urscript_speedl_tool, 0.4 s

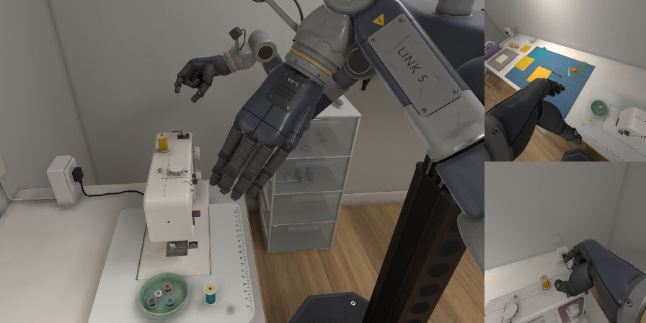R -144 350 870, -50 70 -52, -83 -20 53, 26, tips 15 18 125, 15 75 125, 6 44 74, -10 40 66, -21 39 60. L 5 252 404, -25 91 34, 52 -17 84, 96, tips 15 12 123, 21 -106 124, 4 -106 125, -13 -107 122, -28 -104 102. Camera 770, 1 55 84, 100 -1 0

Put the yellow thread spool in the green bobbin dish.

speedl(in_tool([-0.004, -0.016, 0.114, -0.24, -0.02, 0.64]), a=5) # right
rq_move(185) # right
set_thumb([0.000, 0.000, 0.000]) # right
set_index([0.000, 0.000, 0.000]) # right
set_middle([0.000, 0.000, 0.000]) # right
set_ring([0.000, 0.000, 0.000]) # right
set_little([0.000, 0.000, 0.000]) # right
speedl(in_tool([0.000, -0.001, 0.000, 0.00, 0.00, 0.00]), a=5) # left
rq_move(0) # left
set_thumb([0.000, 0.000, 0.000]) # left
set_index([0.000, 0.000, 0.000]) # left
set_middle([0.000, 0.000, 0.000]) # left
set_ring([0.000, 0.000, 0.000]) # left
set_little([0.000, 0.000, 0.000]) # left
